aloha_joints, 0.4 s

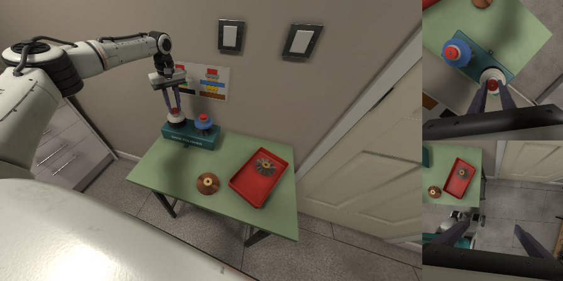R joints 143 67 -105 115 -56 112 -128, 320 -312 373, 0 0 -100, 0 -100 0, 128. L joints 98 43 -103 56 99 -87 -117, 587 393 162, 0 0 -100, -78 63 0, 30. Torso joints 338. Base. Head 22 48. Camera 143 30 546, 62 25 -74, 38 -93 0
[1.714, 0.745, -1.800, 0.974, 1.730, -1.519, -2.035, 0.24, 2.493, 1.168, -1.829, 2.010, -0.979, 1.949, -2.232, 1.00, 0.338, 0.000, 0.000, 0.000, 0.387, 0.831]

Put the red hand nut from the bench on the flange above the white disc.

[1.711, 0.750, -1.800, 0.984, 1.728, -1.516, -2.035, 0.35, 2.493, 1.167, -1.828, 2.009, -0.979, 1.949, -2.232, 1.00, 0.338, 0.000, 0.000, 0.000, 0.387, 0.830]
